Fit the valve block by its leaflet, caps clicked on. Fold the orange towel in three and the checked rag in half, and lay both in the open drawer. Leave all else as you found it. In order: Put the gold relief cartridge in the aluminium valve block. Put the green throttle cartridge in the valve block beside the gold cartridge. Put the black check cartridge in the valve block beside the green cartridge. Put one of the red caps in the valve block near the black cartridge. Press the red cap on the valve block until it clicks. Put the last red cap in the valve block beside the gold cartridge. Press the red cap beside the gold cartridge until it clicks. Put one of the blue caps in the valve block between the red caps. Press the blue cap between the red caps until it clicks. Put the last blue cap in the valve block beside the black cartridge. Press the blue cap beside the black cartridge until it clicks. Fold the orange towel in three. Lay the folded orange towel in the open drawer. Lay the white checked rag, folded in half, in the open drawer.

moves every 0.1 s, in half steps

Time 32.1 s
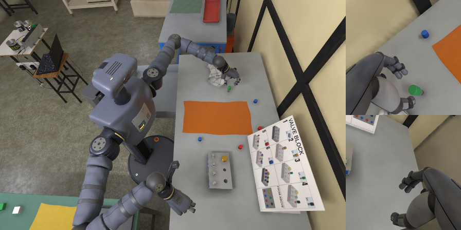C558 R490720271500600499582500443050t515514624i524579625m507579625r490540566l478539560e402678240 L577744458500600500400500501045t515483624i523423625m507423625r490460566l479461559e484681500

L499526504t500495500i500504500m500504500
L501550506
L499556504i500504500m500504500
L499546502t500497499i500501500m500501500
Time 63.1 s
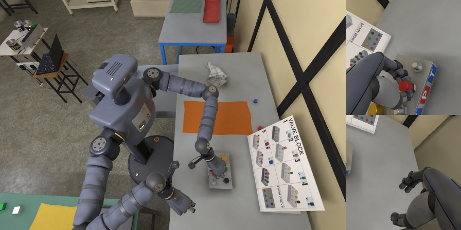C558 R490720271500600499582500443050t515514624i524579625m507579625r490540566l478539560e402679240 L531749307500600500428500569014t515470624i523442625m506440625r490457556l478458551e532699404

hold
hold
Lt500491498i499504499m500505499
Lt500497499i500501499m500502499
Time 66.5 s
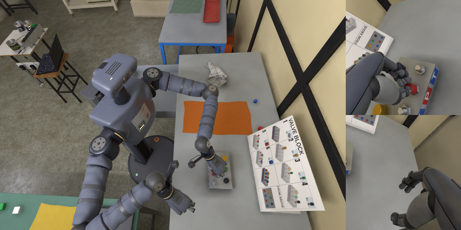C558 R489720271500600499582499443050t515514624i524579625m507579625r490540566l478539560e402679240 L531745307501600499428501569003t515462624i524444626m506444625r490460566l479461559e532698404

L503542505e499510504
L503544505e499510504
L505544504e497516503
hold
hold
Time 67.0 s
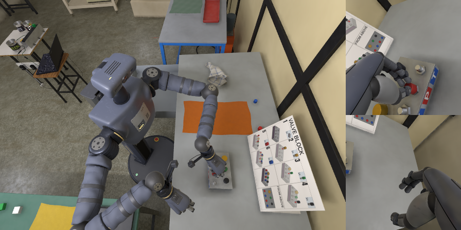C558 R489720272500600499582499443050t515514624i524579625m507579625r490540566l478539560e402679240 L530745307501600499428502570003t515462624i524444626m506444625r490460566l479461559e532697404

L504522501
L503502500t500505500i500496500m500496501
L501498498t500516500i500487500m499486501
L500498500t500520500i500486500m499484501
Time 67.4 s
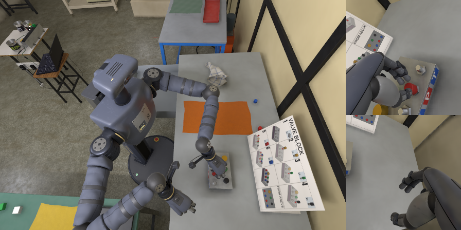C558 R490720271500600500582500443050t515514624i524579625m507579625r490540566l478539560e402679240 L531746307500600500428500569020t515471624i524436626m506435626r490460566l479461559e532697404

Lt500512500i500490500m500490500
Lt500503500
Lm500501499
L501504498t500498500
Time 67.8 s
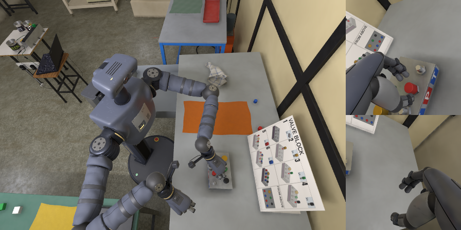C558 R490720271500600499582500443050t515514624i524579625m507579625r490540566l478539560e402679240 L531745307500600500428500569033t515478624i524430626m506429625r490460566l479461559e532697404

L500518500
L499530502
L499522502
L500508500
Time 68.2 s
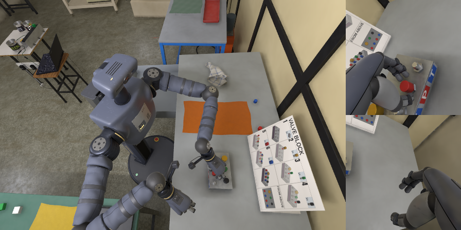C558 R490720271500600499582500443050t515514624i524579625m507579625r490540566l478539560e402679240 L531749307500600500428500569032t515477624i524430626m506430625r490460566l479461559e532699404

hold
Lt500496500i500505500m500504500
Lt500495500i500506500
Li500506500m500505500
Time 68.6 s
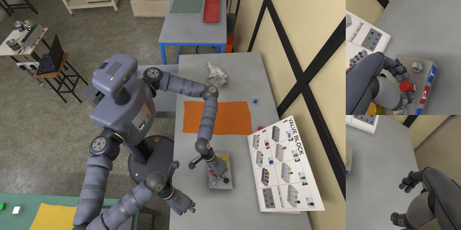C558 R490720271500600499582500443050t515514624i524579625m507579625r490540566l478539560e402679240 L531750307500600500428500569026t515474624i524433626m506433625r490460566l479461559e532699404

Lt500496500i500506500m500505500
Lt500496500i500506500m500505500
Lt500501500i500506500m500505500
Lt500501500i500506500m501505500
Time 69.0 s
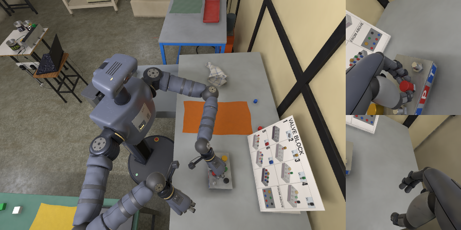C558 R490720271500600499582500443050t515514624i524579625m507579625r490540566l478539560e402679240 L531749307500600500428500569018t515472625i524441626m506438625r490460566l479461559e532699404

Li500507500m501500500
Lt500495499i499503499m500501499
Lt501489498i498504498m499503498r500500498l500500498
L499500502t501487497i498504497m499504498r500500497
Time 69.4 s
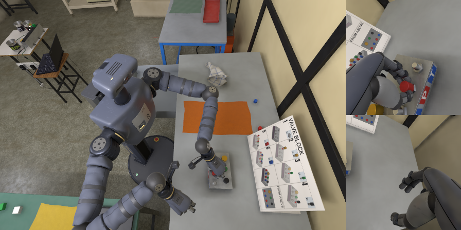C558 R490720271500600499582500443050t515514624i524579625m507579625r490540566l478539560e402679240 L531749307500600500428500569015t515471624i524442626m506439625r490460565l479461558e532699404

L500496500t501491498l501500497
L502492501t501490498i499506498r500500497
L502490501t501490497m500505498r500500497l501499498
Lt501488497i499507498l500500498
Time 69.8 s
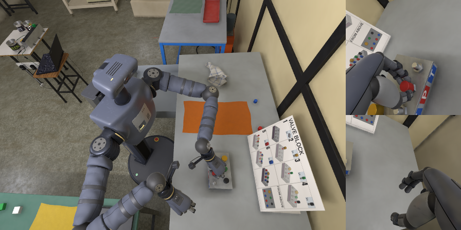C558 R490720271500600500582500443050t515514624i524579625m507579625r490540566l478539560e402679240 L531749307500600500428500569015t515470624i524442626m506439625r490460561l479460556e532699404

Lt500487496i499508497m500506498r500500497l500500498
Lt500486496l500500498
Lt500490497i499506498m500505498
L500494500t500496499i499502499m500501499r500500501l500500501
Lt500501500i500499500m500499500
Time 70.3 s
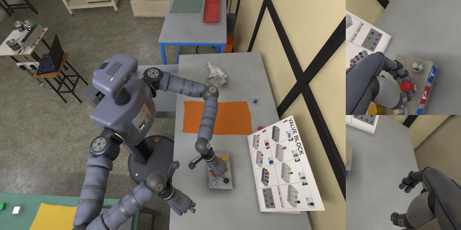C558 R490720271500600499582500443050t515514624i524579625m507579625r490540566l478539560e402679240 L531749307500600500428500569016t515471625i524442626m506439625r490460560l478460554e532699404

L500496500t500502500i500497500m500497500
L502498501t500503500i500496500m500496500
L500502500t500503500i500495500m500495500
L502498501i499493500r500500502l501500501
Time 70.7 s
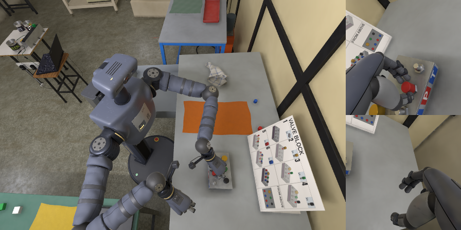C558 R490720271500600499582500443050t515514624i524579625m507579625r490540566l478539560e402679240 L531748307500600500428501569024t515475625i524437626m506435625r490460561l478460555e532699404

L506464508t500509500i499486500m500490500r500500503l501501502
L513432521500498500500i500487500m500489500r500499503l501501503e512460520
L535446549500492500500i500491500r500500503l500500502e514464543
L557480573500488500500l500500502e514484571
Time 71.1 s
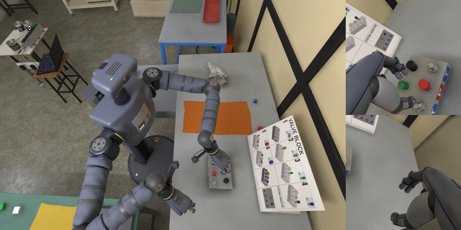C558 R489720271500600500582500443050t515514624i524579625m507579625r490540566l478539560e402678240 L537738314501600500425501567045t515483625i524424626m506424625r490460564l479461558e534693409

L569498586500488503500r500500502
L569502586500488503500l500500501
L568502584500488500500l500500501
L568504584501488498500t500499500
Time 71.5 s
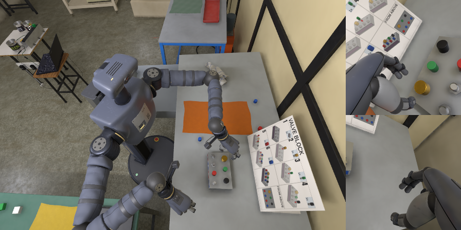C558 R490720271500600499582500443050t515514624i524579625m507579625r490540566l478539560e402679240 L552739333500600500420500559046t515484625i524423626m506423625r490460566l479461559e535693427

L569502583500488500500e493492575
L569502583500488500500e490492572
L569502586500486500500e488492565
L568504584500486500500e486494561
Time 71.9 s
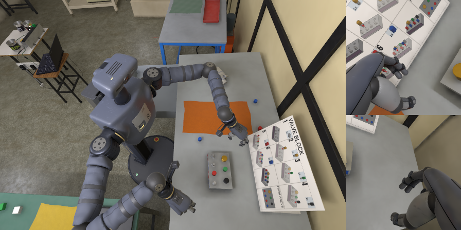C558 R490720271500600499582500443050t515514624i524579625m507579625r490540566l478539560e402679240 L567739351500600499414500551045t515483625i524423626m506423625r490460566l479461560e533692443

L569502583500488500500
L569502583501488498500
L569502583500486500500
L570504581500488500500
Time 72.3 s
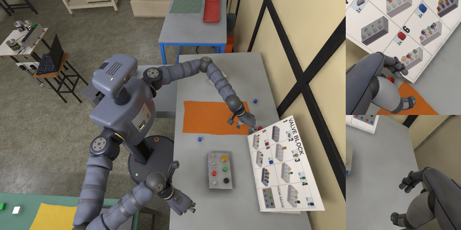C558 R490720271500600499582500443050t515514624i524579625m507579625r490540566l478539560e402679240 L582740369500600499410500543045t515483625i524423626m506423625r490460566l479461560e529692454

L582502567500488500500
L591502546500488500500e505492491
L598504513501490498500
L600508489501492498500
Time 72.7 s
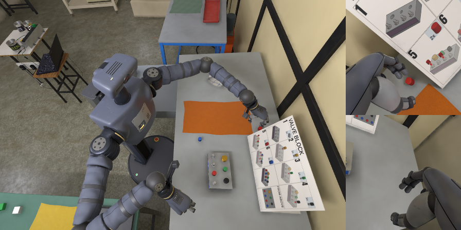C558 R490720271500600499582499443050t515514624i524579625m507579625r490540566l478539560e402679240 L602741377500600500407500536045t515483625i524423626m506423625r490460566l479461560e530691453

L583530493
L560548508
L531538513
hold
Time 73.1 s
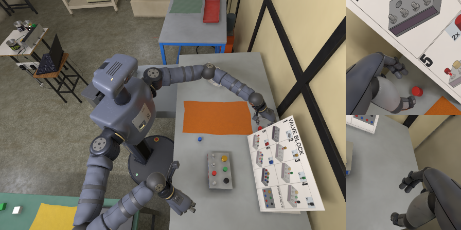C558 R490720271500600499582500443050t515514624i524579625m507579625r490540566l478539560e402679240 L613748378500600500406500535045t515483625i524423626m506423625r490460566l479461560e533694443

hold
L498500499500498500500
hold
hold
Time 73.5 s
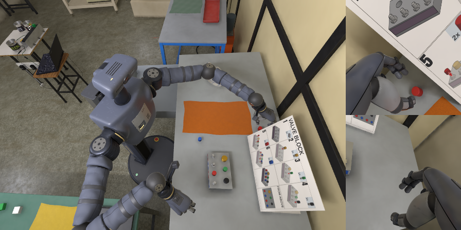C558 R490720271500600499582500443050t515514624i524579625m507579625r490540566l478539560e402679240 L613748377500600500406500534045t515483625i524423626m506423625r490460566l479461560e533695443

L500522503
L499544504t500495500i500505500m500504500
L499550504m500505500
L502544504m500505500
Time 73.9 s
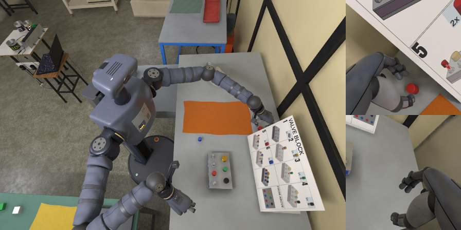C558 R490720271500600499582500443050t515514624i524579625m507579625r490540566l478539560e402679240 L613757378500600500406500534037t515479625i524428626m506427625r490460566l479461560e532698442

L500540503t500495499i500502500m500502500
L500536500t500499500m500501500
L498522499
hold
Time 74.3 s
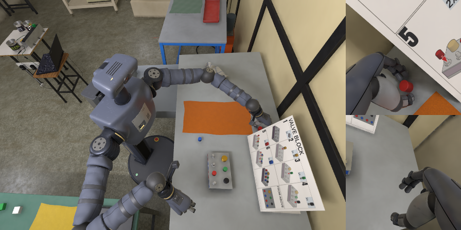C558 R490720271500600499582500443050t515514624i524579625m507579625r490540566l478539560e402679240 L613763378500600500406500534034t515478625i524429626m506428625r490460566l479461560e532701441

hold
Lt500495500i500505500m500504500
Lt500494500i500506500m500505500
Lt500494500i500506500m500505500
Lt500494500i500506500m500505500
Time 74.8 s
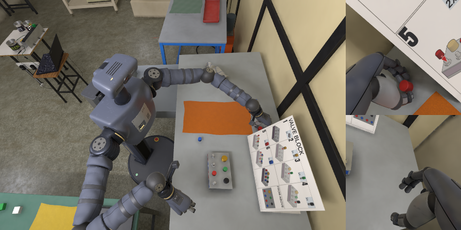C558 R490720271500600499582500443050t515514624i524579625m507579625r490540566l478539560e402679240 L613763378500600500406500534024t515472625i524434626m506433625r490460566l479461560e532701441

Lt500495500i500506500m500505500
Lt500495500i500506500m500505500
Lt500499500m500501500
Lt500494498i499503499m500501499
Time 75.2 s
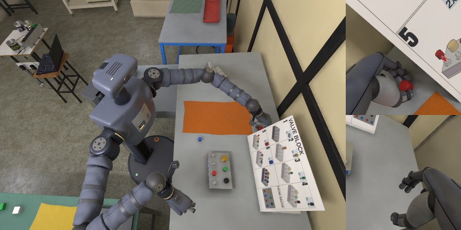C558 R490720271500600499582500443050t515514624i524579625m507579625r490540566l478539560e402679240 L613763378500600500406500534017t515470625i524440626m506437626r490460566l479461560e532701441

Lt500489496i499504498m500503498r500500498l500499498
Lt501486496i499505498m500505498r500500497l501500497
Li499506498l501499497
Lm500506498r500500497l501499497
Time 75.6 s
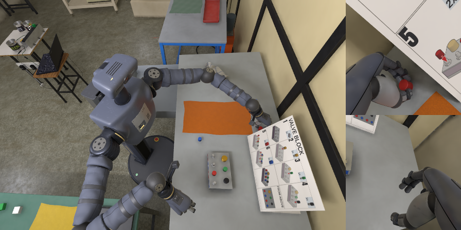C558 R490720271500600499582500443050t515514624i524579625m507579625r490540566l478539560e402679240 L613763378500600500406500534015t515467624i524439626m506436625r490460563l479461557e532701441

Lt501489497r500500497
Ll500500498
Lr500500497l500500498
L500494500e502490501
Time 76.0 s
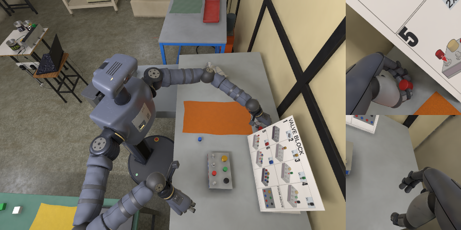C558 R490720271500600499582500443050t515514624i524579625m507579625r490540566l478539560e402679240 L613763378500600500406500534015t515468624i524439626m506437625r490460561l479460555e532701441

L500456500r500499497l500499498e504474508
L499414502e506460515
L492398504
L482404509500502500500i499507498r499499499l500499498
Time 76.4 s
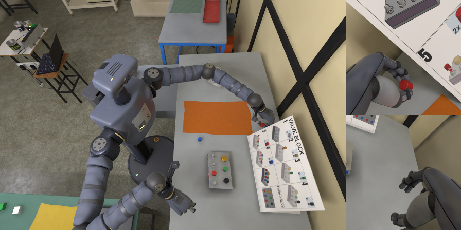C558 R490720271500600499582500443050t515514624i524579625m507579625r490540566l478539560e402679240 L612748379500600500406500534015t515468624i524439626m506437625r491459557l479459552e532694444

L455434514500508500500
L425468519500514500500
L412490497500514500500r500499499
L410498468502512501500
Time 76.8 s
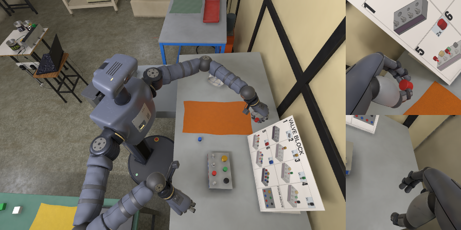C558 R490720271500600499582500443050t515514624i524579625m507579625r490540566l478539560e402679240 L599739381501600500409501541015t515468624i524440626m506437625r490458557l478458551e528691456

L412502443500512503500e498494506
L416504436500510503500
L417502437500510500500
L416502439500510500500
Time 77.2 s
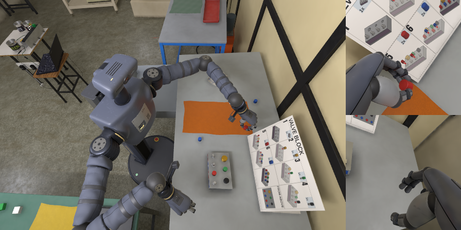C558 R490720271500600500582500443050t515514624i524579625m507579625r490540566l478539560e402679240 L580739368501600500412501548015t515468624i524440626m506437625r490458556l478458550e529691456

L416502439499510502500
L417502437499510502500
L418502436500510500500e513502462
L417502437502510501500
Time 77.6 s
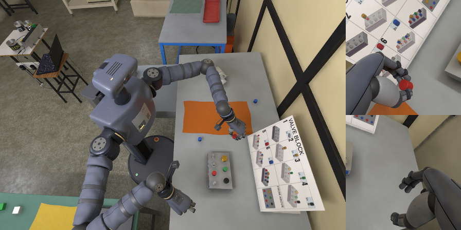C558 R490720271500600499582500443050t515514624i524579625m507579625r490540566l478539560e402679240 L564739356500600499416501554015t515468624i524440626m506437625r490458556l478458550e531692449

L417500437502510501500
L419500438500510500500
L419500438499510502500
L419504441499510502500e508506434
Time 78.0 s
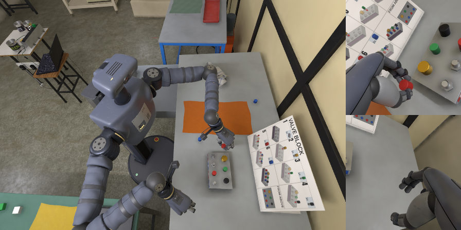C558 R490720271500600499582500443050t515514624i524579625m507579625r490540566l478539560e402679240 L544740341500600500420500560015t515468624i524440626m506437625r490458556l478458550e534694437

L431514449500508500500e506506443
L448524462
L471520482500502500500
hold
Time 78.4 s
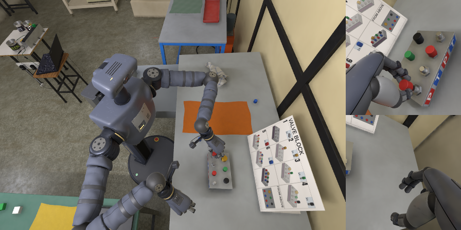C558 R489720271500600499582500443050t515514624i524579625m507579625r490540566l478539560e402678240 L533743333500600500423500563015t515468624i524440626m506437625r490458556l478458550e534696427

L502500501
hold
L500500500
L497506500
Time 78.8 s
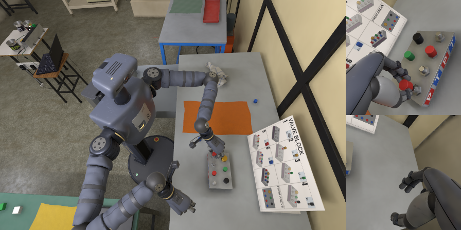C558 R490720271500600499582500443050t515514624i524579625m507579625r490540566l478539560e402678240 L533743333500600500423501564015t515468624i524440626m506437625r490458556l478458550e534696427

L493512502t502489497
L493516502
L497518500
L500520500
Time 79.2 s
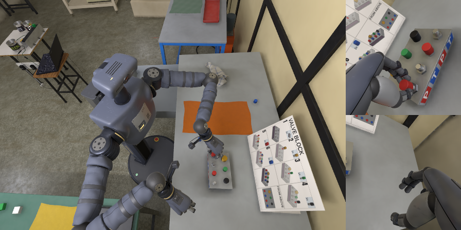C558 R490720271500600499582500443050t515514624i524579625m507579625r490540566l478539560e402678240 L532747333500600500423500564015t516468624i524440626m506437625r490458556l478458550e534698427

L500518500
L500512500
L500504500
hold
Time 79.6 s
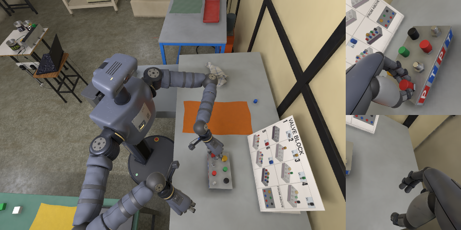C558 R490720271500600499582500443050t515514624i524579625m507579625r490540566l478539560e402678240 L532749333500600500423500564014t516468624i524440626m506437625r490458556l478458550e534700427

hold
Lt500494499i499503499m500503499
Lt500499500i500501500m500501500
Lt500501500i500498500m500498500
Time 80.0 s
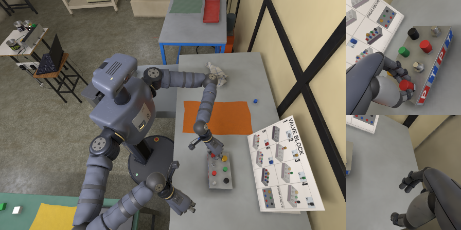C558 R490720271500600499582500443050t515514624i524579625m507579625r490540566l478539560e402678240 L532749333500600500423501564016t516469625i524439626m506437625r490458556l478458550e534700427

Lt500502500i500497500m500497500
Lt500503500i500496500m500496500
Lt500506500i500491500m500493500r500501502l500501501
Li500494500m500496500r500503503l501502505
